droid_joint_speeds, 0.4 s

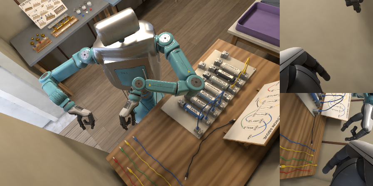R joints 65 71 -43 124 90 -55 -56, 484 -238 343, 70 0 -71, 0 100 0, 18, tips 15 24 124, 16 70 125, 6 44 74. L joints 83 26 -72 126 24 -81 44, 499 2 352, 61 1 -80, -61 64 -46, 18, tips 15 -24 124, 15 -70 125, 6 -43 74. Torso joints 357. Base. Camera 748 209 1147, -47 -16 -87, 3 98 -20

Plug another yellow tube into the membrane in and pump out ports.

[0.01, -0.01, 0.00, 0.00, -0.01, -0.01, 0.01, 0.81, 0.000, 0.000, 0.000, 0.000, 0.000, 0.000, 0.000, 0.000, 0.000, 0.00, 0.01, 0.00, 0.00, 0.00, 0.01, 0.00, 0.81, 0.000, 0.000, 0.000, 0.000, 0.000, 0.000, 0.000, 0.000, 0.000, 0.000, 0.027, -0.089, -0.267]
